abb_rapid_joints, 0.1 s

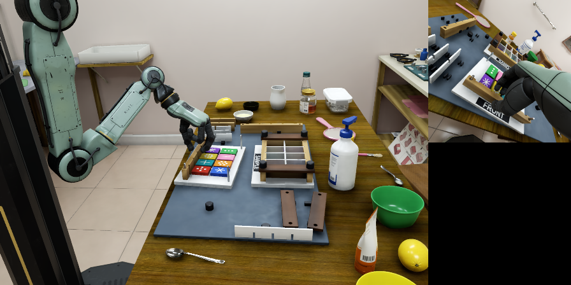R joints -31 -11 137 -32 -102 42, 416 88 70, -2 -4 -100, 91 -42 0, 26, tips 19 34 149, 31 79 150, 8 78 150, -14 48 74. Torso joints 573. Base. Camera 306 -961 577, 14 89 -43, 98 -19 -7
MoveAbsJ [-31.0,-11.3,136.9,-32.3,-102.3,41.6], vmax, fine, tool0;
g_MoveTo 25.8;
Set_thumb [19.0,33.8,148.7];
Set_index [30.8,79.2,149.9];
Set_middle [8.3,78.1,149.7];
Set_ring [-13.5,48.4,74.1];
Set_torso [573.5];
Set_base [0.0,0.0,0.0];

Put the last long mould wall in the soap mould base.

MoveAbsJ [-31.1,-6.3,137.1,-33.9,-107.2,41.3], vmax, fine, tool0;
g_MoveTo 24.9;
Set_thumb [19.1,34.1,148.8];
Set_index [30.8,77.5,149.9];
Set_middle [8.2,78.2,150.1];
Set_ring [-13.5,48.1,78.9];
Set_base [0.1,0.0,0.0];
